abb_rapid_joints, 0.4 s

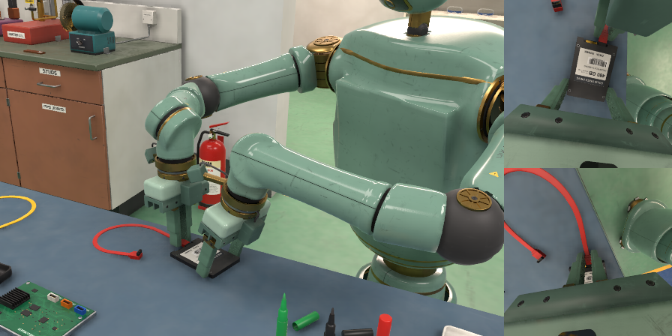R joints 87 22 -75 83 -142 117 93, 562 -93 14, -2 6 -100, -96 -28 0, 13. L joints 88 21 -79 92 -130 92 -32, 540 7 15, 9 -31 -95, -96 -28 0, 69. Torso joints 235. Camera 924 621 484, -54 -75 -39, -82 57 4
T_ROB_R: MoveAbsJ [87.5,22.1,-74.7,83.1,-141.9,117.1,92.6], vmax, fine, tool0;
T_ROB_R: g_MoveTo 12.9;
T_ROB_L: MoveAbsJ [87.5,21.4,-79.0,92.3,-129.7,92.0,-32.3], vmax, fine, tool0;
T_ROB_L: g_MoveTo 69.0;
Set_torso [234.6];

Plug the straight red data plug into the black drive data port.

T_ROB_R: MoveAbsJ [87.1,22.8,-74.2,83.0,-141.0,116.4,91.8], vmax, fine, tool0;
T_ROB_R: g_MoveTo 0.0;
T_ROB_L: MoveAbsJ [87.3,20.8,-79.0,91.7,-129.8,91.7,-31.9], vmax, fine, tool0;
T_ROB_L: g_MoveTo 59.1;
